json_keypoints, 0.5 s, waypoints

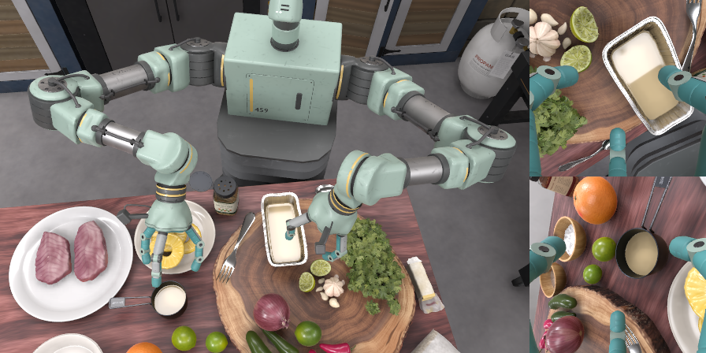R 565 -185 127, 73 0 -68, -68 3 -73, 105, tips 0 -61 146, 52 30 146, -53 30 146. L 466 111 160, 6 -24 -97, 22 -94 25, 83, tips 0 50 147, 43 -24 147, -43 -25 146. Camera 845 38 1019, -51 -5 -86, -12 99 2
{"right": {"points": [476.8, -185.3, 208.4, 607.4, -186.8, 172.5, 521.9, -183.5, 80.8], "thumb": [0.0, -60.7, 146.4], "index": [52.4, 30.4, 146.3], "middle": [-52.6, 30.4, 146.4]}, "left": {"points": [459.0, 140.8, 276.5, 477.6, 62.7, 173.3, 454.9, 160.2, 147.3], "thumb": [0.0, 50.3, 146.9], "index": [42.7, -24.5, 146.9], "middle": [-42.9, -25.0, 146.5]}}

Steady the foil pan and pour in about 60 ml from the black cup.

{"right": {"points": [478.9, -186.5, 205.0, 610.0, -187.1, 171.2, 525.9, -186.0, 78.0], "thumb": [0.0, -61.2, 146.1], "index": [52.7, 30.6, 146.2], "middle": [-52.8, 30.0, 146.2]}, "left": {"points": [459.6, 140.2, 275.6, 478.2, 62.1, 172.4, 455.5, 159.8, 146.4], "thumb": [0.0, 50.2, 146.9], "index": [42.1, -24.7, 146.9], "middle": [-42.1, -24.7, 146.9]}}
